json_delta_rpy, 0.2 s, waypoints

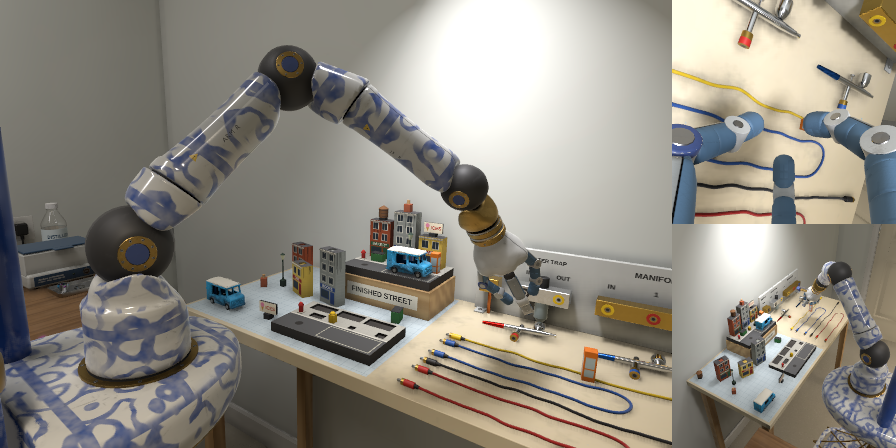R 570 -391 932, 50 -29 -82, -10 -95 28, 35, tips 0 -26 146, 22 12 146, -22 13 147. Base. Camera -205 -575 1206, 77 61 -19, 62 -78 1

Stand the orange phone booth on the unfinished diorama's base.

{"arm": {"position": {"x": 5.6, "y": -17.6, "z": -5.0}, "rotation": {"roll": -1.3, "pitch": -1.6, "yaw": -9.0}, "thumb": {"thumb_x": 0.0, "thumb_y": -0.1, "thumb_z": 0.0}, "index": {"index_x": 0.1, "index_y": 0.0, "index_z": -0.1}, "middle": {"middle_x": 0.0, "middle_y": 0.1, "middle_z": 0.0}}, "base": {"forward": 0.0, "left": 0.2, "turn_left": 0.0}}
